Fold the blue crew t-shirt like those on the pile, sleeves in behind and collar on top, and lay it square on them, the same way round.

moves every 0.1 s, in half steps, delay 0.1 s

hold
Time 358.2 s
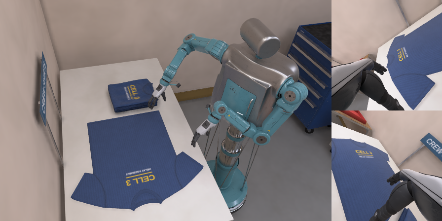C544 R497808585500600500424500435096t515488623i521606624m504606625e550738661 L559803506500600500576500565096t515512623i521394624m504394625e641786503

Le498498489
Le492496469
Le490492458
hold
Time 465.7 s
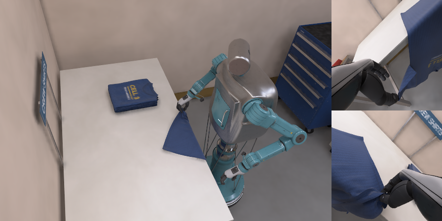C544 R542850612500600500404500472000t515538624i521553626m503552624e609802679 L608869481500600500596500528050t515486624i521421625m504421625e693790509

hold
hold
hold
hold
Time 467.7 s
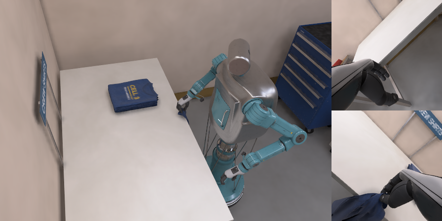C544 R542850612500600500404500472000t515538624i521553626m503552624e609802679 L608869481500600500596500528050t515486624i521421625m504421625e693790509

hold
hold
hold
hold
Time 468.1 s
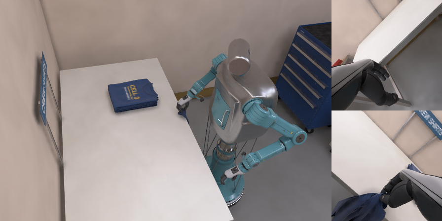C544 R542850612500600500404500472000t515538624i521553626m503552624e609802679 L608869481500600500596500528050t515486624i521421625m504421625e693790509

hold
hold
hold
hold
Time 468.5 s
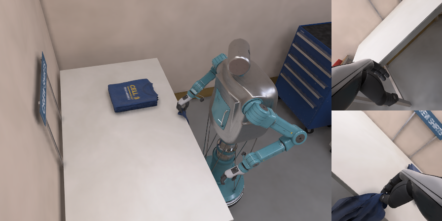C544 R542850612500600500404500472000t515538624i521553626m503552624e609802679 L608869481500600500596500528050t515486624i521421625m504421625e693790509

hold
hold
hold
hold
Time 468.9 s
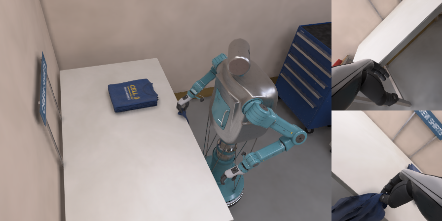C544 R542850612500600500404500472000t515538624i521553626m503552624e609802679 L608869481500600500596500528050t515486624i521421625m504421625e693790509

hold
hold
hold
hold
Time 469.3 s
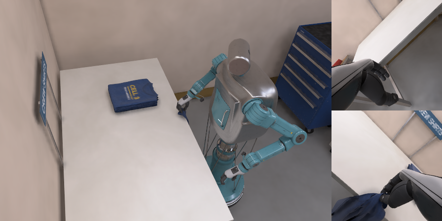C544 R542850612500600500404500472000t515538624i521553626m503552624e609802679 L608869481500600500596500528050t515486624i521421625m504421625e693790509

hold
hold
hold
hold
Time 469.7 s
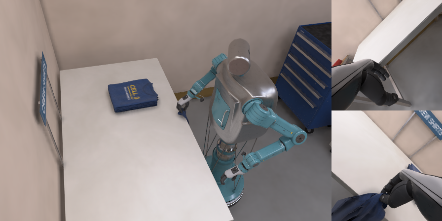C544 R542850612500600500404500472000t515538624i521553626m503552624e609802679 L608869481500600500596500528050t515486624i521421625m504421625e693790509

hold
hold
hold
hold
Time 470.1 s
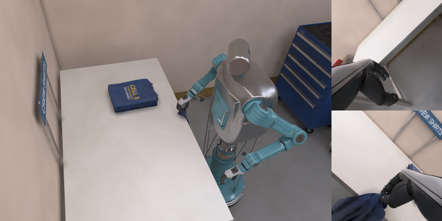C544 R542850612500600500404500472000t515538624i521553626m503552624e609802679 L608869481500600500596500528050t515486624i521421625m504421625e693790509

hold
hold
hold
hold
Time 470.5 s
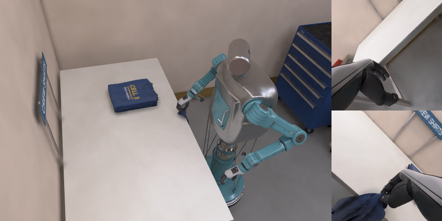C544 R542850612500600500404500472000t515538624i521553626m503552624e609802679 L608869481500600500596500528050t515486624i521421625m504421625e693790509

hold
hold
hold
hold
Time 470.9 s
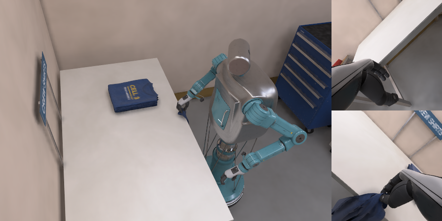C544 R542850612500600500404500472000t515538624i521553626m503552624e609802679 L608869481500600500596500528050t515486624i521421625m504421625e693790509

R500496500 L500498500
R500492500e505496498 L500492500e501494498
R500484500e508490494 L500486500e503488497
R500476500e511484493 L500478500e503480497
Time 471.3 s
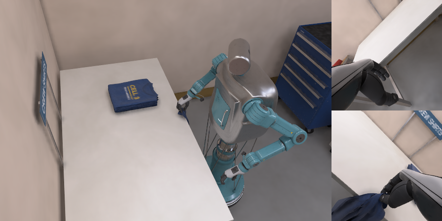C544 R542849612499600500404500472000t515538624i521553626m503552624e609801678 L608867481500600500596500528050t515486624i521421625m504421625e693789508

R500470500e509478493 L500472500e503476497
R500464500e508472494 L500464500e504470495
R498458499e508468494 L500458500e504464495
R500452500e508464494 L500452500e506460496
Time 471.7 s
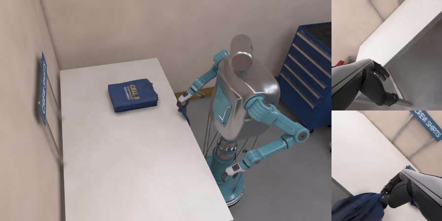C544 R542841612499600500404499472000t515538624i521553626m503552624e611795677 L608860481500600500596500528050t515486624i521421625m504421625e694783508

R500446500e506462496 L500448500e506458496
R500442500e503460497 L500446500e508456496
R498446499499500502500e503460497 L500448500e505458498
R500454500e505460498 L500454500e503460497
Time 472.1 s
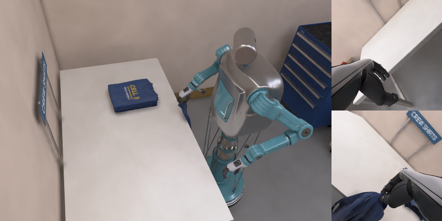C544 R542830612499600500404499472000t515538624i521553626m503552624e612787676 L608849481500600500596500528050t515486624i521421625m504421625e695774507

R502458501e505462498 L500458500e503462499
R500456500e503462497 L500458500e503462499
R500456500e501462496 L500456500e503462499
R500458500e501462496 L500458500e503462497
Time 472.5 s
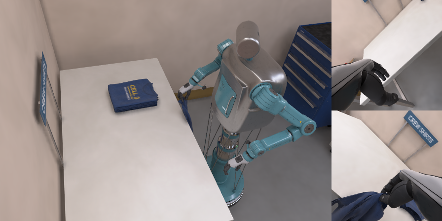C544 R542821612499600500404499472000t515538624i521553626m503552624e613779675 L608840481500600500596500529050t515486624i521421625m504421625e696766506

R500460500e501464496 L500460500e501462498
R500456500e501464496 L500458500e503462499
R500456500e501464496 L500458500e503462499
R500460500e501464496 L500462500e501464498
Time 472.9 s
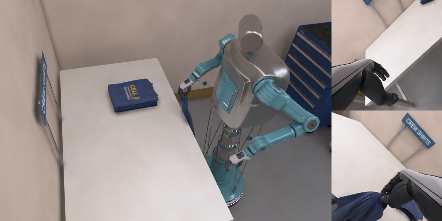C544 R542812613499600500404499472000t515538624i521553626m503552624e613771675 L608831481500600500596500528050t515486624i521421625m504421625e696758506

R500462500e501464496 L500464500e501464498
R501460498e501464496 L500462500e501462498
R500460500e501462496 L500460500e501460498
R500460500e501460496 L500458500e501460498
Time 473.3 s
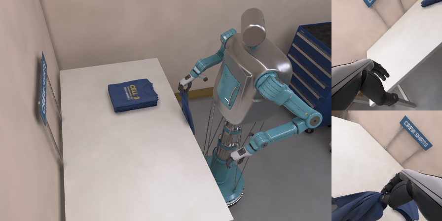C544 R542804612499600500404499472000t515538624i521553626m503552624e614764674 L608823481500600500596500528050t515486624i521421625m504421625e697750506

R500456500e501460498 L500456500e501458498
R500454500e501460496 L500456500e501458498
R500456500e501460496 L500458500e501458498
R500460500e501460496 L500460500e501460498
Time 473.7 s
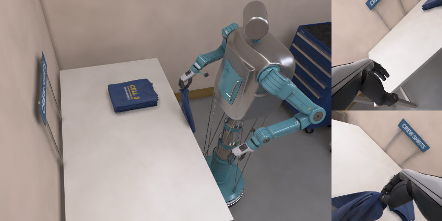C544 R542795613499600500404499472000t515538624i521553626m503552624e614755674 L608814481500600500596500528050t515486624i521421625m504421625e697741505

R500458500e501462498 L500458500e501460498
R500460500e501462496 L500460500e501462498
R500458500e501462496 L500460500e501460498
R500458500501500498500e501462496 L500460500e501460498
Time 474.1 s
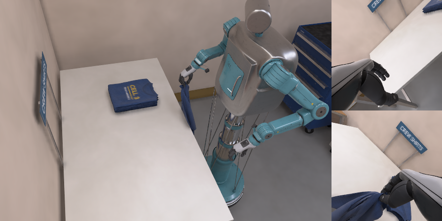C544 R542787612499600500404499472000t515538624i521553626m503552624e615747673 L608805481500600500596500528050t515486624i521421625m504421625e697733505

R500456500e499460497 L500458500e501458498
R500456500e501458498 L500458500e501458498
R500456500e503458497 L500458500e501458498
R500456500e503458497 L500456500e501456498
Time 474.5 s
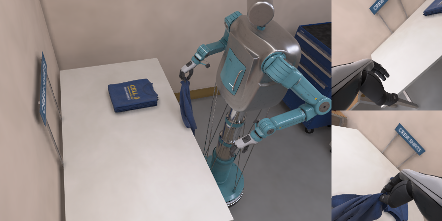C544 R542778612499600500404499472000t515538624i521553626m503552624e615739672 L608796481500600500596500528050t515486624i521421625m504421625e697724505

R500454500e503458497 L500454500e501456498
R500456500e503458497 L500454500e501456498
R500458500e503458497 L500458500e501456498
R500456500e503458497 L500458500e501456498
